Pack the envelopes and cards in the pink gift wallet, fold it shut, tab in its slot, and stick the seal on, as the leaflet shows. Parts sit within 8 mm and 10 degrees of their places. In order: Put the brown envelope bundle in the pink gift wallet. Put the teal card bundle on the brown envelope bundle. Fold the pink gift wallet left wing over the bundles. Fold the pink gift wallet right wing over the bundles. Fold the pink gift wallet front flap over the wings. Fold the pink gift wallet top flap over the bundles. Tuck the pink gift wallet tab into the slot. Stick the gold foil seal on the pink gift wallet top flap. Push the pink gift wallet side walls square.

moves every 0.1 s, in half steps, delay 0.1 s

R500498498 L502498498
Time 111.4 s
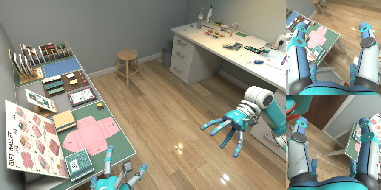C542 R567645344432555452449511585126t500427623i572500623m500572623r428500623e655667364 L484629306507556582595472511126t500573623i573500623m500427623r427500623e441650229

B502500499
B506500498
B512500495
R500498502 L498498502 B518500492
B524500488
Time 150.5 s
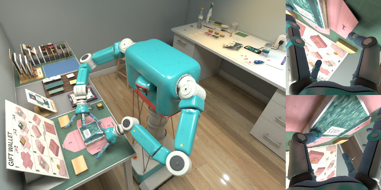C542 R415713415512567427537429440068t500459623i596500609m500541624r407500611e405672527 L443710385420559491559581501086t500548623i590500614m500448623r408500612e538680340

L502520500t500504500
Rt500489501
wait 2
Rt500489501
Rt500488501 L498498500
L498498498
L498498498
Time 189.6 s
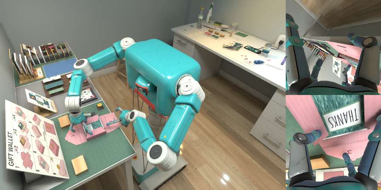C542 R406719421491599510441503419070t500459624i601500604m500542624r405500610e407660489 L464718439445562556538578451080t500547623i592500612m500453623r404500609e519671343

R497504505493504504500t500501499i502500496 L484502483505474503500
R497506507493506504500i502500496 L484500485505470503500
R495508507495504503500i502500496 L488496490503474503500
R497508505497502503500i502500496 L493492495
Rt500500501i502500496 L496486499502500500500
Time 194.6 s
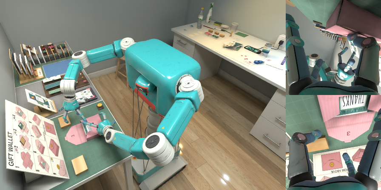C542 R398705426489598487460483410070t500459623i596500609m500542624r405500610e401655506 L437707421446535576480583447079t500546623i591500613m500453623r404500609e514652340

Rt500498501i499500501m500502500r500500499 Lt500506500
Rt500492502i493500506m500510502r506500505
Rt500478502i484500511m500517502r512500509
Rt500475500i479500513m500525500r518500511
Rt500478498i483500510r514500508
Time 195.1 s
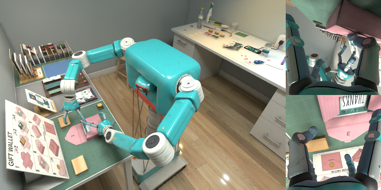C542 R398705426489598487459483410106t500439626i583500618m500558626r417500619e401655506 L437707421446535576480583447079t500546623i591500613m500453623r404500609e514652340

Ri490500505m500515498
Rt500496499i495500502m500507498r501500500 Lt500507499
Rt500498499r497500498
Rt500499499i498500500m500500499r500500498
R499496496498496500500t500503501i496500502m500497501r503500500
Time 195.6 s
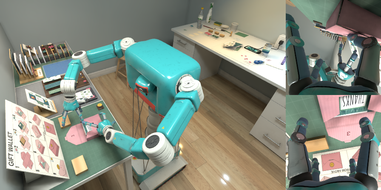C542 R398705426489598487459483410126t500428623i572500623m500572623r428500625e401655506 L437707421446535577480583448080t500547623i591500613m500453623r404500609e514652340

R496494491494490499500t500508502i489500503m500490503r510500502 L500502500
R493494487490488500500t500505500i496500500m500496500r502500498 L500504500t500506500
R493496487488486503500m500498499
R493496487488486503500t500501499i501500498m500500498r498500498
R491494488490486500500i502500499m500502499r498500499 Lt500507501
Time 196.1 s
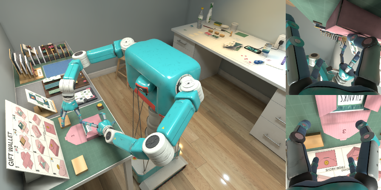C542 R396704422490597477470475408119t500434624i566500624m500566624r433500624e401656507 L436708421446535576479583447079t500546622i591500613m500453623r404500609e514653340

R491494488490486500500t500503501i494500501m500495501r506500501
R491496488490486502500t500503499i497500499m500497499r503500499
R491496488488486503500t500504499i497500499r503500499
R490496490488486503500i498500499m500497499r502500499 L500502500
R490498490490488500500t500502500i496500500m500496500r504500500
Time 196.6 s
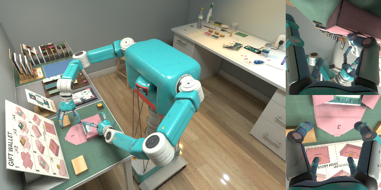C542 R393704419492594467483466408110t500439623i562500623m500562623r438500623e401657509 L437708421446535576480582447079t500546623i591500613m500453623r404500609e514652340

R492498490490488500500t500503500i495500500m500495500r505500500 Lt500508500
R494498489490486502500t500503500i495500500m500495500r505500500
R494500489490486502500t500504500i495500500m500495500r505500500
R494502489488486501500t500508500i495500500m500495500r505500500
R494502491488486501500t500503500i495500500m500495500r505500500
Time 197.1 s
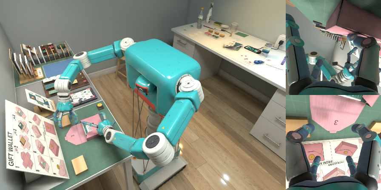C542 R391704415496590457495457410098t500444623i555500623m500555623r445500623e401659510 L437708421446535576480583447079t500546623i591500613m500453623r404500609e514652340

R492502492490486502500t500507500i495500500m500495500r505500500
R494504491490486502500t500502500i495500500m500495500r505500500
R494506491490486500500t500507500i495500500m500495500r505500500
R494506491490486500500t500502500i495500500m500495500r505500500 Lt500508499
R494506491488486503500t500507500i495500500m500495500r505500500
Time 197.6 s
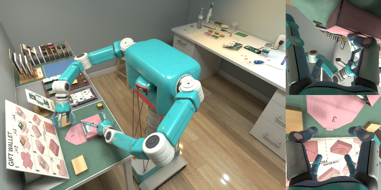C542 R390706412502586448507448415083t500452623i548500623m500548623r452500623e402662511 L437708421446535576480583447080t500546623i591500613m500453623r404500609e514652340

R494506493488488503500t500502500i495500500m500495500r505500500
R495506495490488500500t500507500i495500500m500495500r505500500
R496508493490486500500i495500500m500495500r505500500
R496510493490486502500i495500500m500495500r505500500 Lt500507500
R495510495492490502500t500505500i495500500m500495500r505500500
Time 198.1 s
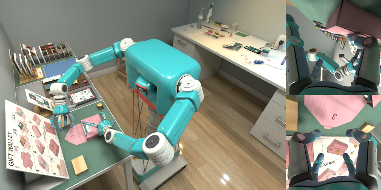C542 R388708410508580441518440422069t500459623i541500623m500541623r458500623e403666512 L436708421446535577479583448080t500546623i591500613m500453623r404500609e514653340

R495510495496494501500t500505500i495500500m500495500r505500500
R494512493t500505500i495500500m500495500r505500500
R496514493t500505500i495500500m500495500r505500500
R497514495t500505500i495500500m500495500r505500500
R497514497t500505500i495500500m500495500r505500500e501500496 Lt500507501
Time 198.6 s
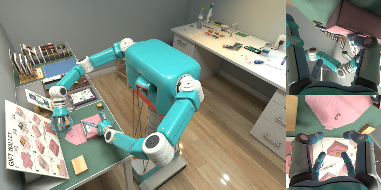C542 R387712408509579440520439423055t500466623i535500623m500534623r465500623e404668510 L436708421446535577479583448080t500546623i592500613m500453623r404500609e514653340

R497514497t500504500i495500500m500495500r505500500
R497512497t500503499i495500499m500496499r505500499
R499512494t500507498i489500497m500490497r510500497
R499506494t500502499i496500499m500497499r503500499
R500502498t500506499i492500498m500492498r508500498
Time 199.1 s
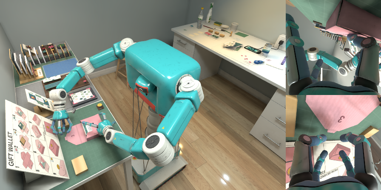C542 R386716407509579440520439423039t500473622i525500621m500526621r474500621e404669508 L437708421446535576480583447079t500546623i592500613m500453623r404500609e514652340

Rt500497502i505500502m500504502r496500502
hold
Rt500496501
Lt500507499
R500500500i501500500
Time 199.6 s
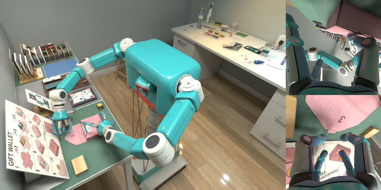C542 R386716407509579440520439423045t500471623i529500623m500529623r471500623e404669508 L437708421446535576480583447079t500546623i592500612m500453623r404500609e514652340

R502512500498498500500 L500504500
R506522499
R506520501
R506512501
R513504501
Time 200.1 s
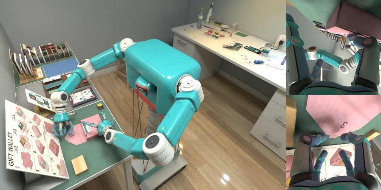C542 R387720407509579439521438424045t500471623i530500623m500529623r471500623e405672508 L436708421446535576479583447079t500546623i592500612m500453623r404500609e514653340

R516500500
R511498502
R511498502t500498501 Lt500509501
R511494502
R510490500
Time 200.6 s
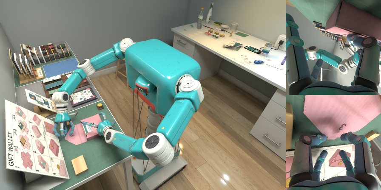C542 R388720407509579439522439424046t500470623i530500623m500529623r471500623e405672509 L437708421446535576480583447079t500546623i592500612m500453623r404500609e514653340

R510486500
R511482502
R513478503
R513474503t500501499
R515472503
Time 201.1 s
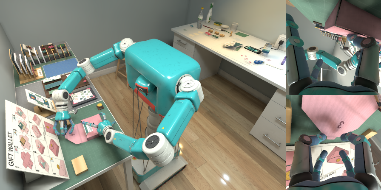C542 R389716407509579439522439424047t500469624i530500623m500529623r471500623e404670510 L436708421446535576480583447079t500546623i592500612m500453623r404500609e514653340

R517472504t500502499
R520474506 Lt500509499
R520476506
R522480505
R522482505
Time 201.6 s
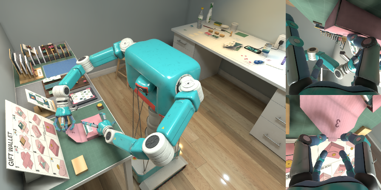C542 R392709409509579439522439424045t500471623i530500623m500529623r471500623e403667513 L436708421446535576480583447079t500546623i592500612m500453623r404500609e514653340

R522482505t500500501
R515486505
R497496497498496498500
R479508490496490499500
R471514488492480502500t500501500 Lt500508500
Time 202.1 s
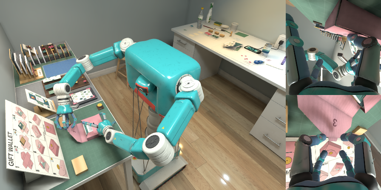C542 R392708409511578438524438426046t500470624i530500623m500529623r471500623e403667512 L436708421446535577479583448079t500546623i592500612m500453623r404500609e514653340

R471518490491472504500 Li503500497
R476526493491468506500
R485532495489466506500
R499532496489466506500
R509528496489470506500 Lt500508501
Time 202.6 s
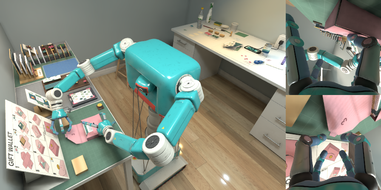C542 R387716407526573437546433442045t500471624i530500623m500529623r471500623e406672505 L436708421446535577479583448079t500546623i592500613m500453623r404500609e514653340

R510516498493482504500
hold
hold
hold
L500504500
hold
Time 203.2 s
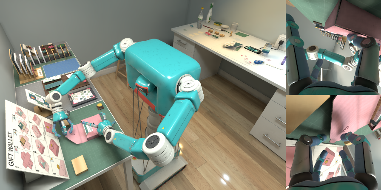C542 R389718407530571437552432448045t500471624i530500623m500529623r471500623e407674504 L437708421446535576479583447079t500546624i592500613m500453623r404500609e514653340

R498498500 Lt500509499
hold
hold
hold
R515502486500490510500
R527508474500482520500
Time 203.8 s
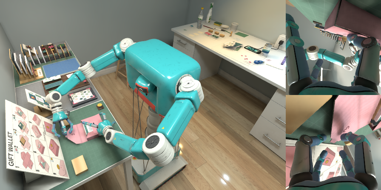C542 R389718406530572437553432448045t500471624i530500623m500529623r471500623e407673503 L436708421446535576479583447079t500546623i592500613m500453623r404500609e514653340

R522506479498480521500
R509500496496480517500
R503496503493480516500
R503496505493480516500e495494507
R503498505493482516500t500500499
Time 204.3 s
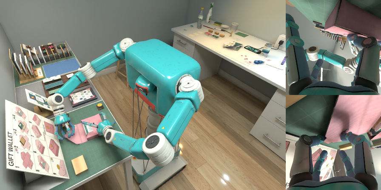C542 R393719403529575440572442463045t500471624i529500623m500529623r471500623e408673501 L436708421446535576479583447079t500546623i592500613m500453623r404500609e514653340

R503498505493484514500
R501500506494486511500
R501500504494486511500
R503500505495486513500i502500501 Lt500509500
R504500507495484513500i503500501
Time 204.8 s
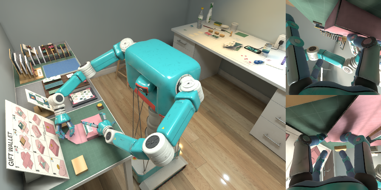C542 R393719404529574440583450477047t500469623i528500623m500529623r471500623e407673503 L436708421446535577479583447079t500546623i592500613m500453623r404500609e514653340

R504502507495484513500
R506502507493484514500t500502500i505500501
R508500510491480516500
R511500512492476518500t500503500i507500502
R513500512493480516500
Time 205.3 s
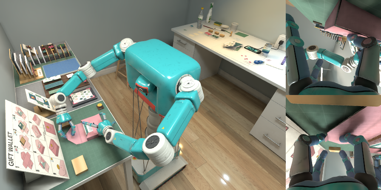C542 R395720406528574439592461495047t500469624i526500622m500529623r471500623e407674506 L436708421446535577479583447079t500546623i592500613m500453623r404500609e514653340

R512500510i508500502
R511500506501504496500i509500502
R511502502507516486500t500504499i509500502
R508502498510522481500
R503500495510524479500t500503499
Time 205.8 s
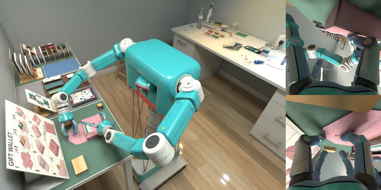C542 R397720408528575440592460494045t500471623i531500624m500529623r471500623e407675507 L436708421446535576479583447079t500546623i592500613m500453623r404500609e514653340

R501500494508526480500t500502499
R501500494508526480500
R501500494510524479500i502500501
R496496493510524479500t500499500i501500500 Lt500509501
R492482492508524482500t500498501i499500500
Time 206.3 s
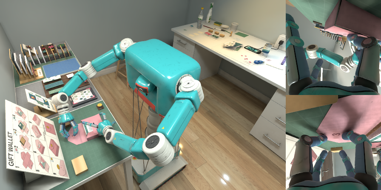C542 R397721406529575440579446470042t500474622i534500624m500529623r471500623e408675505 L436708421446535576479582447079t500546623i592500613m500453623r404500609e514653340

R485470489508524482500t500497501i496500499
R476474485509522484500t500497501i496500499 Lt500509500
R474488483507520484500
R483506487506520482500
R493520495507520484500 Lt500509499
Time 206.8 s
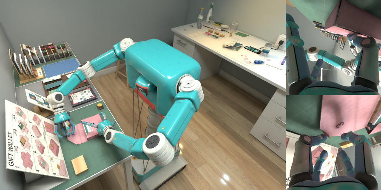C542 R392717402529574440561437451045t500471623i530500623m500529623r471500623e408672500 L437708421446535576479582447079t500546624i592500613m500453623r404500609e514653340

R498514500504512491500i499500500
R500504502502504498500
hold
hold
R498500502498500498500
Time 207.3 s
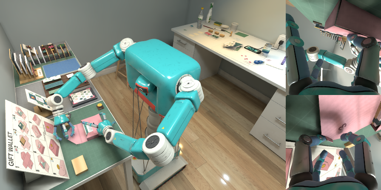C542 R391720402529575440553435445045t500471623i529500623m500529623r471500623e408673499 L437708421446535576479583447079t500546623i592500612m500453623r404500609e514653340

R499502506
R504502507498500498500e496500511
R508496507
R507488505499500496500
R505478505499500494500
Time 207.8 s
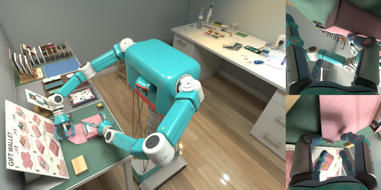C542 R392720403530573439552434446045t500471623i529500623m500529623r471500623e408673502 L436708421446535576479583447079t500546623i592500612m500453623r404500609e514653340

R505472505498498492500
R507472505500498490500
R508472507500498490500
R510472506498498490500
R510474506498498490500
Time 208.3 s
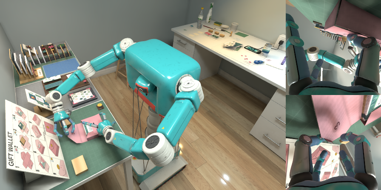C542 R394713405536570438547429448046t500470623i529500623m500529623r471500623e407672503 L436708421446535577479583447079t500546623i592500612m500453623r404500609e514653340

R510476508500500490500
R512476508498500490500
R514478509498498492500
R521484514498498492500
R531488518499498494500
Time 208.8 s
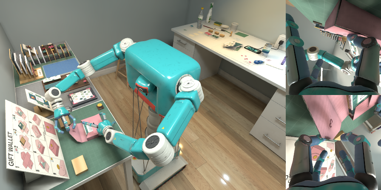C542 R397707407543566438542425449046t500470623i529500623m500529623r471500623e406672506 L436708421446535576479583447079t500546623i592500612m500453623r404500609e514653340

R540496522496494501500
R544500523493490508500
R537500520490488512500
R528498516489488515500
R523498513491488514500
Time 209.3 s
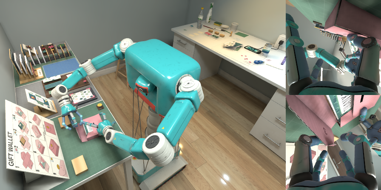C542 R407707412544564437549424457045t500471623i529500623m500529623r471500623e406675515 L436708421446535576479583447079t500546623i592500612m500453623r404500609e514653340

R526496515491486514500e499500523
R537490520487486517500e499498533
R547484527486486521500
R552486530487486525500
R549496528489486525500t500501500
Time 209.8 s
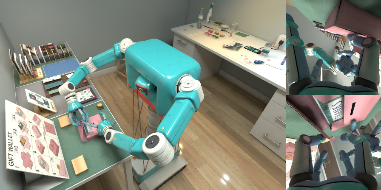C542 R416705417540565435567431472046t500470623i529500623m500529623r471500623e406675524 L436708421446535576479583447079t500546623i592500612m500453623r404500609e514653341

R542508522491486524500
R532518515493490522500
R521522512494498518500
R514522507494502511500
R509518504497502505500
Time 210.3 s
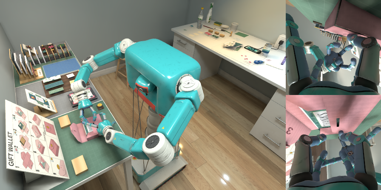C542 R425709422532567433581444482045t500471623i529500623m500529623r471500623e408678531 L436708421446535576479583447079t500546623i592500612m500453623r404500609e514653341

R505512503
R502504502
R502500502
hold
hold
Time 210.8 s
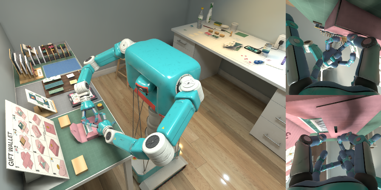C542 R426711423531567432581445482045t500471623i529500623m500529623r471500623e409679531 L436708421446535576479582447079t500546623i592500612m500453623r404500609e514653341

R485488495506512490500
R469480490512522481500
R464476487513526477500
R464476487513526475500
R463478490513524475500
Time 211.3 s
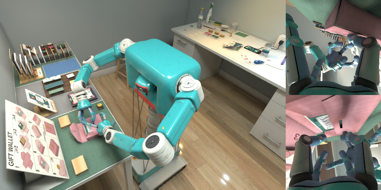C542 R420708421530568433569436466045t500471623i529500623m500529623r471500623e407676528 L436708421446535576479583447079t500546623i592500612m500453623r404500609e514653341

R460478486513524477500
R460480486514522479500
R460482484512520479500
R457484483512518479500 Li503500497
R459486480514518479500
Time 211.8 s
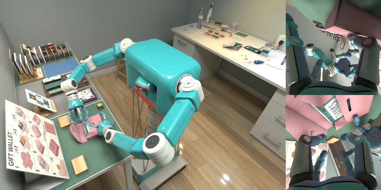C542 R409703417531570435545429446045t500471623i529500623m500529623r471500623e405672521 L436708421446535576479582447079t500546623i592500612m500453623r404500609e514653341

R459490480514518479500
R461494480512516481500
R463498480512516481500
R467500479512516481500
R472502484509516484500
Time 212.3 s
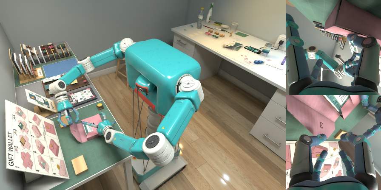C542 R398702411535571439522430431045t500471623i529500623m500529623r471500623e404669511 L436708421446535576479582447079t500546623i592500612m500453623r404500609e514653341

R481504488506518489500
R484504491506518490500
R486504491506518490500
R486508493506518490500
R489512494506518489500
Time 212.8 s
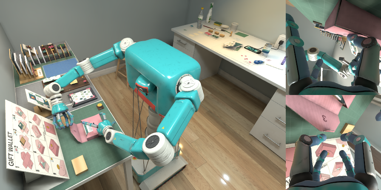C542 R393704408533571438502434425045t500471623i529500623m500529623r471500623e405669507 L436708421446535576479583447079t500546623i592500612m500453623r404500609e514653341

R489514494506518489500
R489514494506518489500
R490516494506518489500
R493516495506516489500
R493518497506516490500
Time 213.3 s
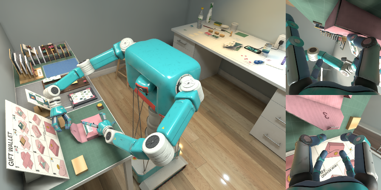C542 R389708406531571437482439423045t500471623i529500623m500529623r471500623e406670505 L436708421446535576479582447079t500546623i592500612m500453623r404500609e514653341

R493520497504518491500
R493530497505522487500e504510501
R496538499507526484500e504512499
R498538498505522487500
R502532502503512493500
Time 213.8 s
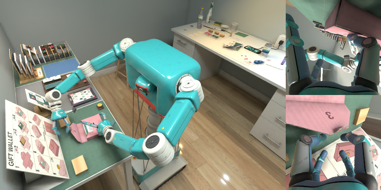C542 R388717405527571435460447425045t500471623i529500623m500529623r471500623e407673504 L436708421446535576479583447079t500546623i592500612m500453623r404500609e514653340

R515516505502498498500
R530498508500484502500
R540490506498474502500
R544492503500468500500
R547498498500466500500
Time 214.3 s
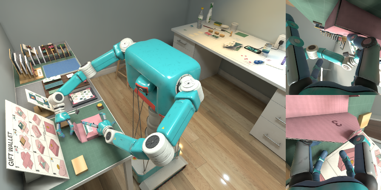C542 R394719407534571438467447421045t500471623i529500623m500529623r471500623e408675504 L436708421446535576479582447079t500546623i592500612m500453623r404500609e514653340

R543504493498466502500
R532502495498478502500
R522496499500490500500
R513490505502502500500i501500500
R510486506502510498500
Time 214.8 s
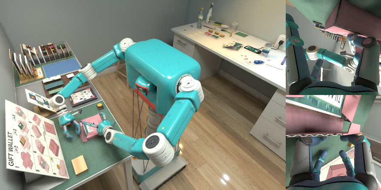C542 R403719406545571446484447417045t500471623i529500623m500529623r471500623e409675501 L436708421446535576479583447079t500546623i592500612m500453623r404500609e514653341

R510484508503520493500t500499500
R512484508506526490500
R510488506505518493500t500497500
hold
R500498502500502500500
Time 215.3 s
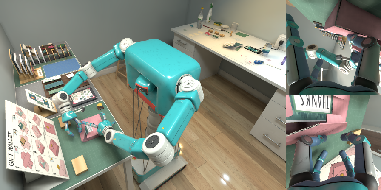C542 R405716407540571442469451419044t500472623i530500623m500529623r471500623e408676507 L436708421446535576479582447079t500546623i592500612m500453623r404500609e514653340

Rt500496501
hold
hold
hold
Rt500496501
